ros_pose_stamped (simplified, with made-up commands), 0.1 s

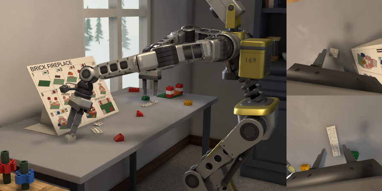R 448 41 63, 0 -1 -100, 100 -6 0, 50. L 445 679 52, 20 32 -93, 84 -54 0, 50. Base. Camera -439 1731 479, 47 -86 -22, -88 -48 0
right_pose: {position: {x: 0.4480, y: 0.0413, z: 0.0629}, orientation: {x: 0.729, y: 0.685, z: -0.003, w: 0.000}}
right_gripper: {position: 0.0503}
left_pose: {position: {x: 0.4455, y: 0.6788, z: 0.0524}, orientation: {x: -0.862, y: -0.469, z: -0.167, w: 0.092}}
left_gripper: {position: 0.0496}
base: {forward: 0.0000, left: 0.0000, turn_left: 0.000}

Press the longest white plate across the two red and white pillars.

right_pose: {position: {x: 0.4487, y: 0.0440, z: 0.0489}, orientation: {x: 0.734, y: 0.679, z: -0.002, w: 0.001}}
left_pose: {position: {x: 0.4455, y: 0.6788, z: 0.0525}, orientation: {x: -0.862, y: -0.469, z: -0.167, w: 0.092}}
base: {forward: 0.0001, left: 0.0000, turn_left: 0.000}
